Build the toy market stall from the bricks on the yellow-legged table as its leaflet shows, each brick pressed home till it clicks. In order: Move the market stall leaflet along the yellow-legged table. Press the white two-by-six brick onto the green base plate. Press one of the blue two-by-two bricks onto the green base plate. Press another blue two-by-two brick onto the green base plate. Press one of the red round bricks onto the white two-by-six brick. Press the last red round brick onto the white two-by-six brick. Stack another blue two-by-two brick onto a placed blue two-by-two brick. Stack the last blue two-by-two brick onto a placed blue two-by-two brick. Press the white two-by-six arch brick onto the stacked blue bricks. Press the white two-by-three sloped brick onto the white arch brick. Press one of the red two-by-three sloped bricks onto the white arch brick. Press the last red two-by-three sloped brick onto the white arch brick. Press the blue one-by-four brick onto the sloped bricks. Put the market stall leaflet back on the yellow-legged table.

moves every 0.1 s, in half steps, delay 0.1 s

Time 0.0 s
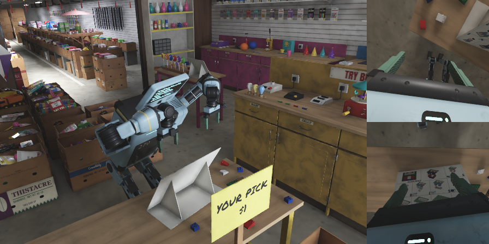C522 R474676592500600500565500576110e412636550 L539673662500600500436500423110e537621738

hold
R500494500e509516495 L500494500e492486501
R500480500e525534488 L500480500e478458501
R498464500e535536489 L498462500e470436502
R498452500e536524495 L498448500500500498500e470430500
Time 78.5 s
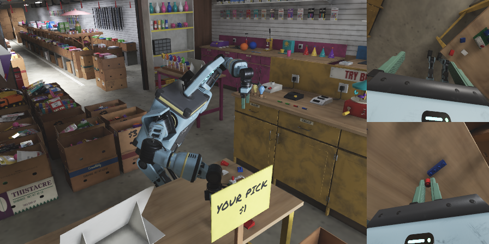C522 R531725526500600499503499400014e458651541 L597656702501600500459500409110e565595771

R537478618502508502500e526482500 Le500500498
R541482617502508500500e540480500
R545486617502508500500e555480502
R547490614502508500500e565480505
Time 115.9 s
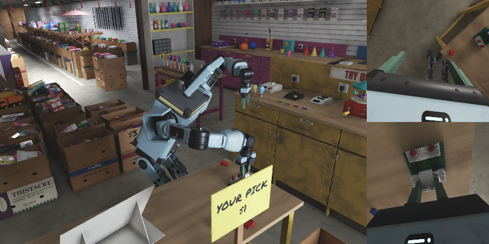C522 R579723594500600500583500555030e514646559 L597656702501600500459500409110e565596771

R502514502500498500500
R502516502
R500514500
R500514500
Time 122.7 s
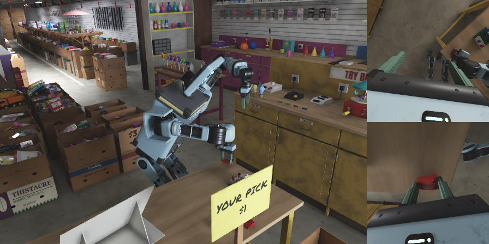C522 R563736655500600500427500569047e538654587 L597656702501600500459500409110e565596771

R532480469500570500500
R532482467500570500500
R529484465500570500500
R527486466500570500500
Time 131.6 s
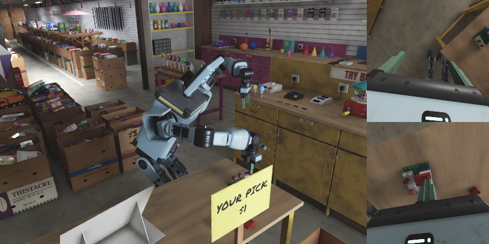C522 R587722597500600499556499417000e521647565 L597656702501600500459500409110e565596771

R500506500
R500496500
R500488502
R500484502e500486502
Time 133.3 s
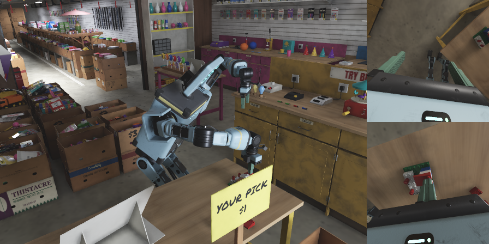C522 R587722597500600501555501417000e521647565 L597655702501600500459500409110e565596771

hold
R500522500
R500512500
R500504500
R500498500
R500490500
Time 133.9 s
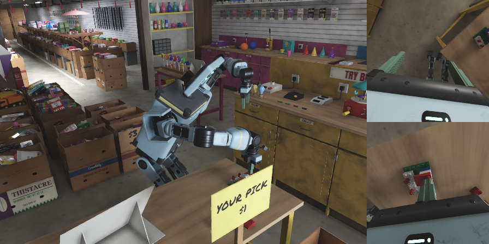C522 R587722597499600501555502417000e521647564 L597656702501600500459500409110e565596771

R500486500
hold
R500498500
hold
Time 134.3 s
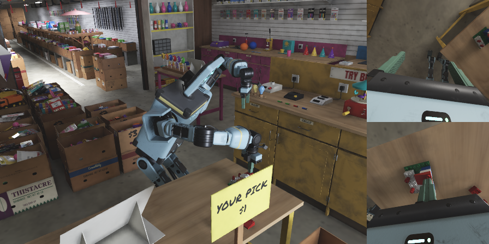C522 R587720597499600501555502417000e521646564 L597656702501600500459500409110e565596771

hold
R499488492500496500500
R495480479500488500500
R489480449500470500500
R484490421500454500500
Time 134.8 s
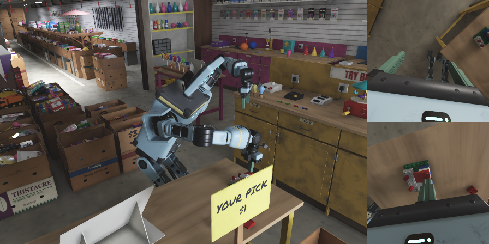C522 R586718593499600501561502421000e518645562 L597656702501600500459500409110e565596771

R482500402500444498500e459506466
R478510392500438500540e455510466
R478514388500436500540e457514470
R476518390500434500540e464514475
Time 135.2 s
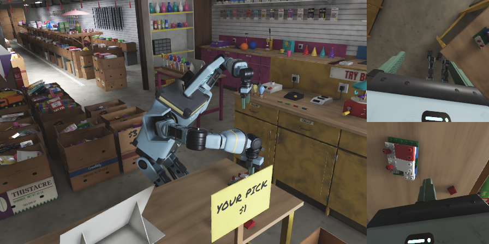C522 R582718572499600501588501453009e509647554 L597656702501600500459500409110e565596771

R478520390500434498540
R478524390500434500540
R478526390500434500533
R478528392498436498500
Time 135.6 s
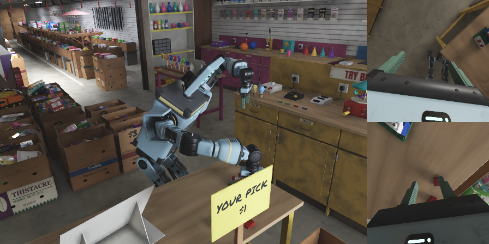C522 R577722548499600501600501500066e503652551 L597656702501600500459500409110e565596771

R478530394498436498500
R481530398498438498500
R483528414500448500500
R486526431500458500500
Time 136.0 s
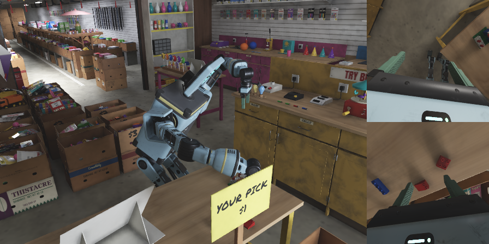C522 R573729525500600500590500544078e503658551 L597656702501600500459500409110e565596771

R492520457498472498500
R497514476498484498500
R501506490
R501502496500498500500
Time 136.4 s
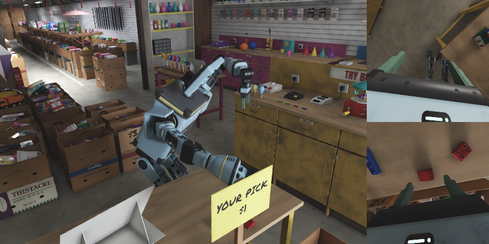C522 R571733517500600500580500560078e505661552 L597656702501600500459500409110e565596771

R500500500
hold
hold
R494518501
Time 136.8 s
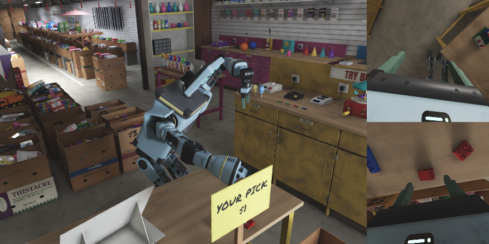C522 R571733517500600500580500560078e505661552 L597656702501600500459500409110e565596771

R490536501500502500484
R492546501
R498542502
R500532502
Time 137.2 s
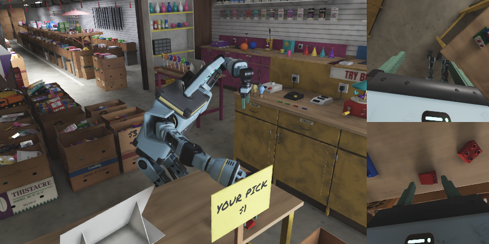C522 R569740517500600500580500559062e505665552 L597656702501600500459500409110e565596771

R500518500
hold
hold
R500500500500500500460
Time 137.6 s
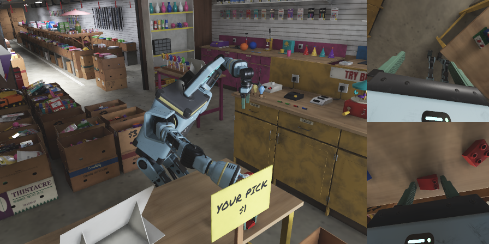C522 R569743517500600500580500560062e505666553 L597656702501600500459500409110e565596771

R500500500500500500460
R500502500500500500460
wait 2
R500500500500500500460
R500500500500500500490
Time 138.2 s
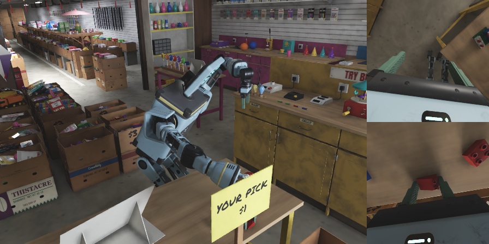C522 R569744517500600500580500560047e505666553 L597656702501600500459500409110e565596771

R500500500500500500490
R500500500500500500490
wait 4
R500486502
R497470508500504500500
R490458530500520502500e467460481
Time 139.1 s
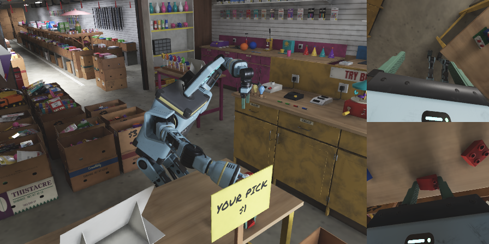C522 R569741518500600500581500559047e504664552 L598656702501600500459500409110e565596771

R480456554500536502500
R475458574500548500500
R473464593502560500500
R479468602502566502500
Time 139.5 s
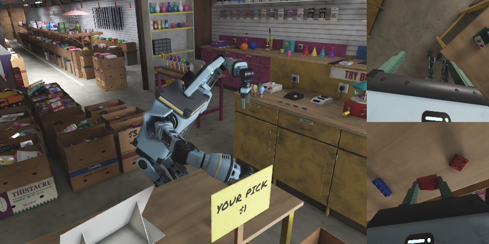C522 R565733530500600500594500534047e495657547 L597656702501600500459500409110e565596771

R485474603502566502500
R493478602502566502500
R499482603502566502500e507480503
R505482604500566502500e524480509
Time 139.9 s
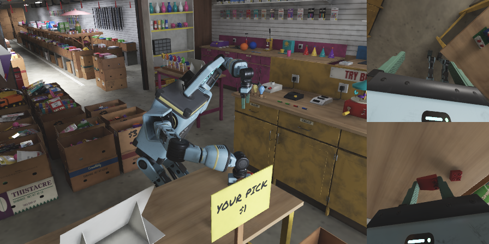C522 R563727555500600501598500479047e490651545 L597656702501600500459500409110e565596771

R511486603500566502500e530482512
R519488600502566500500
R522490598502564500500
R525494587500558500500
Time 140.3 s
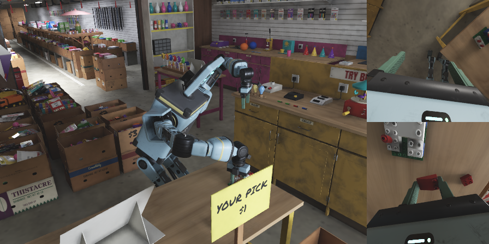C522 R565724574500600501580501440047e495649547 L597656702501600500459500409110e565595771

R523498571500548502500
R517502550500534500500
R513504531500520500500
R506504515502510500500
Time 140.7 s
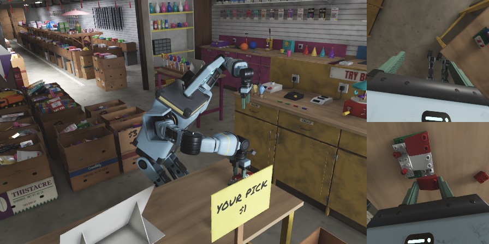C522 R570724589499600501557501418047e506649553 L597656702501600500459500409110e565596771

hold
hold
R507502505498500500500
R514506510
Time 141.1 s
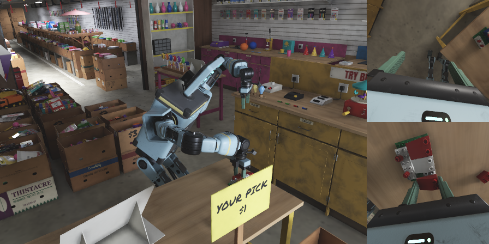C522 R570724589499600501555502417047e506649553 L597656702501600500459500409110e565596771

R511508508498498500500
R505508503
R500510500
R500512498
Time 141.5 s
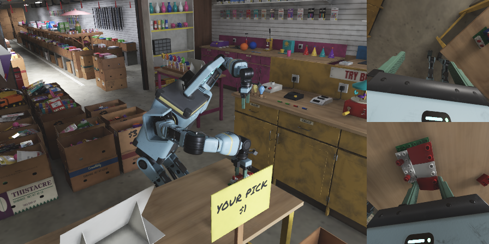C522 R572726591499600500556501417047e509649554 L597656702501600500459500409110e565596771

R500514500
R500518500
R500522500
R500520500e502502502
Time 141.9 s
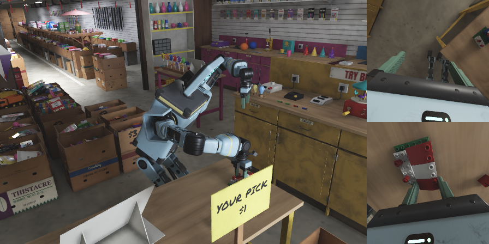C522 R572728591500600500556500417047e509651555 L597656702501600500459500409110e565595771

R500522500
hold
hold
hold
R500514500
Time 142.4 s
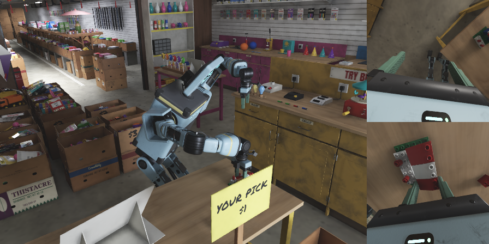C522 R572728591500600500556500417047e509650555 L597656702501600500459500409110e565595771

R500508500
R500502500
R500498500
hold
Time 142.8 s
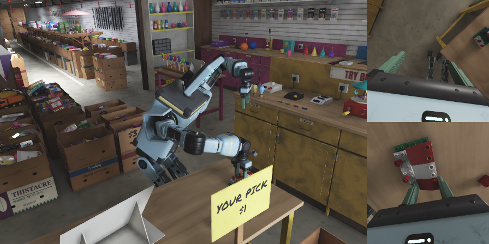C522 R572728591499600500556500417047e509650555 L597656702501600500459500409110e565595771

hold
hold
R500498500500502500515
hold
R500500500500500500500
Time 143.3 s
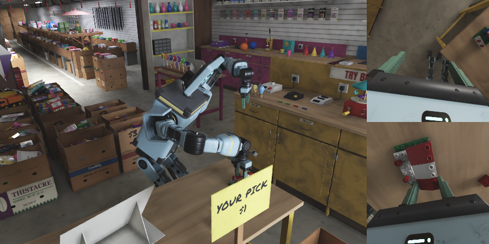C522 R572727591499600500555501417060e509650555 L597656702501600500459500409110e565595771

hold
R500492498
R500476498
R497450494500496500500
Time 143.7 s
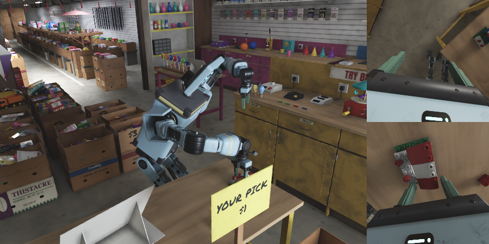C522 R572725590499600500555501417062e509649554 L597656702501600500459500409110e565595771

R492420487500492500500
R481406464500480500484
R466416432500464500500e437466473
R454444406500450500500e422482467
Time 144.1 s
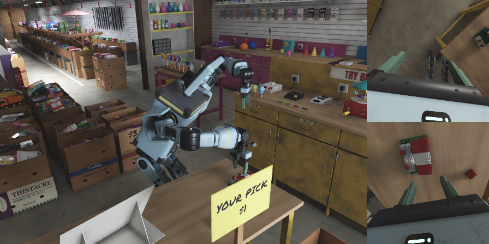C522 R568707582500600500568500426046e500641550 L598656702501600500459500409110e565596771

R446476391500442502500e414498466
R443502385500438502500
R443522385500438500500
R443534387500440500500
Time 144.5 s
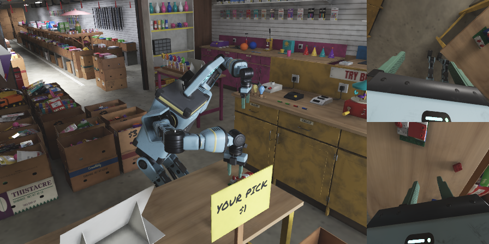C522 R558705561500600500591501458046e486642545 L597656702501600500459500409110e565595771

R445542389500440500500
R448548390498440500500
R448554392498442500500e454518493
R448558396500444500500
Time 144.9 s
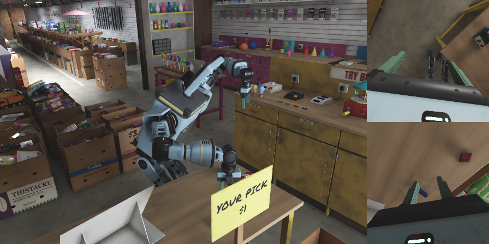C522 R544717535500600500600500506046e470649541 L597656702501600500459500409110e565596771

R451560402500444500500
R457558413498450500500
R465550426498460500500
R476538447500472498500
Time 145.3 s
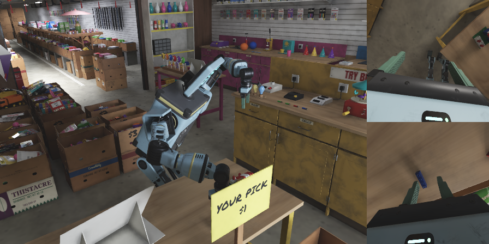C522 R536728517500600500592500538046e466653541 L597656702501600500459500409110e565596771

R485526470500482498500
R492516485498490500500
hold
hold
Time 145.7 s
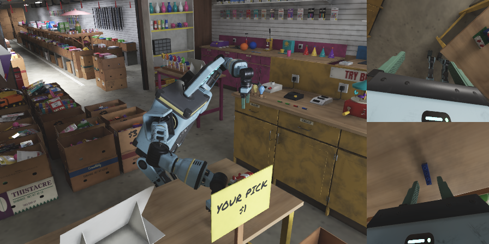C522 R533733511500600500587500549046e466656541 L597656702501600500459500409110e565596771

hold
R500500500
R500502500
R497516505502502500500
R495532507502502500484
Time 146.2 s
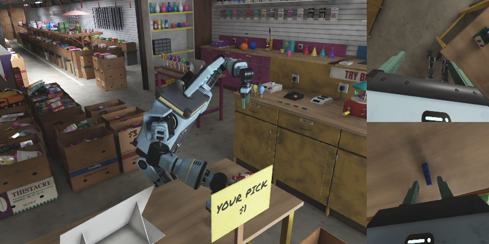C522 R533734511500600500587500548046e466656541 L597656702501600500459500409110e565596771

R497538505500502500500
R498538502
R500528502
R500516502
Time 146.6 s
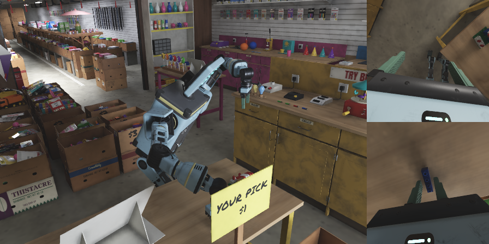C522 R532741512500600500588500548030e467658541 L597656702501600500459500409110e565596771

hold
R500502500
R500500500500500500470
hold
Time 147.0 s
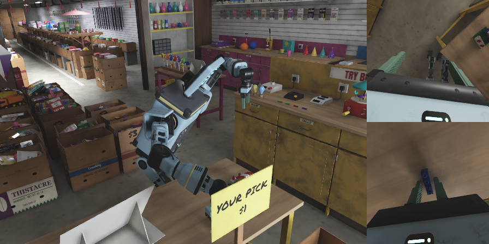C522 R532742512500600500588500548024e467659541 L597656702501600500459500409110e565596771

R500500500
hold
hold
hold
R500488502e498488500
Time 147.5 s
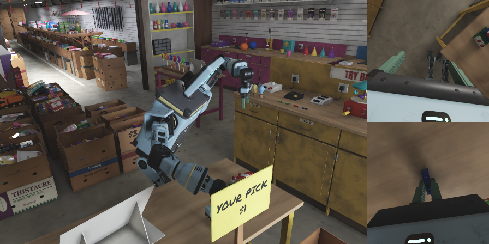C522 R532742512500600500588500548014e467659541 L597656702501600500459500409110e565596771

R503472508500504500500
R518454530500518500500
R535448558500532500500
R550448578500542500500
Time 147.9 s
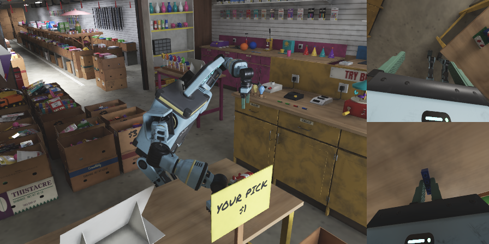C522 R535735517500600500592500539014e466656541 L597656702501600500459500409110e565596771

R558454591500546500500
R561458596500550500500e539480502
R559464597502552500500e547480505
R559468597502554502500e554480508
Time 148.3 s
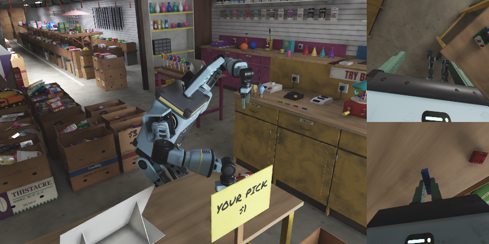C522 R548725539500600500600500500014e474651542 L597656702501600500459500409110e565596771

R561470598502554500500
R561474600500554500500
R561476600500554500500
R563478600500554500500e579480527
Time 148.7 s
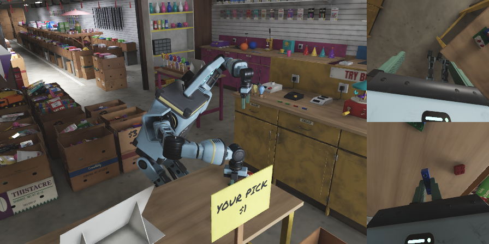C522 R562719560500600500592500461014e489648545 L597656702501600500459500409110e565596771

R561482600500554500500
R561486598502554500500
R559492597502552500500
R550498582500544500500
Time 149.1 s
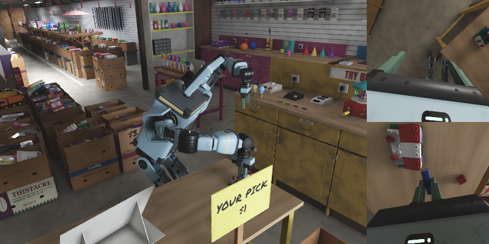C522 R575715582499600500570501428014e506645553 L597656702501600500459500409110e565595771

R540506565500534500500
R524512541500522498500e534500523
R513514520500512498500e518498514
hold
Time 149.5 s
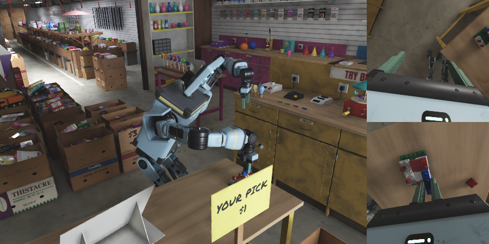C522 R581717591500600500556500417014e514645559 L597656702501600500459500409110e565595771

R500502502
hold
R500500500
R500502498
R500508500
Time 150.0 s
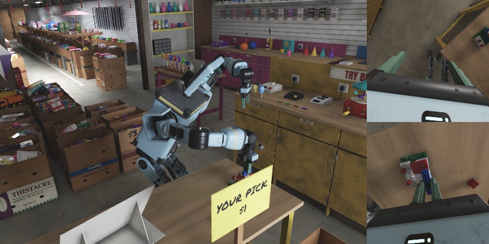C522 R581718592500600500555500417014e514646559 L597656702501600500459500409110e565595771

R502514500500498500500
R502516500
R500514500
R500514500
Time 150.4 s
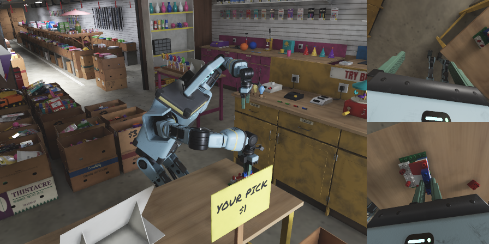C522 R581721592500600500556500417014e515647559 L597656702501600500459500409110e565595771

R500518500
R500522500
R500520500
hold
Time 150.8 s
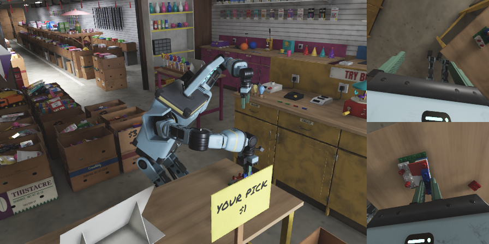C522 R581721592500600500556500417014e515648559 L597656702501600500459500409110e565595771

R500518500
R500510500
R498500500
R498498500
hold
R500498500
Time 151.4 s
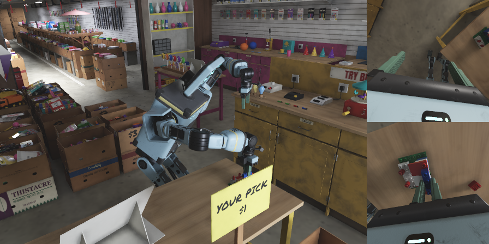C522 R581721592500600500556500417014e515648559 L597656702501600500459500409110e565595771

hold
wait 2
R500500500500500500516
hold
hold
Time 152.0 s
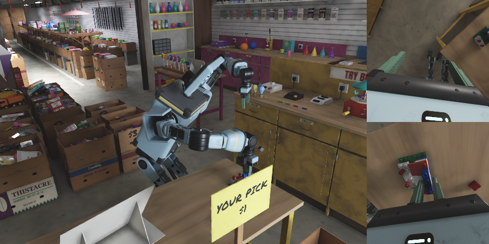C522 R581721592500600500556500417030e515648559 L597656702501600500459500409110e565595771

R500500500
R500492500
R500476500
R499450496502500500500
R494420487504500499500
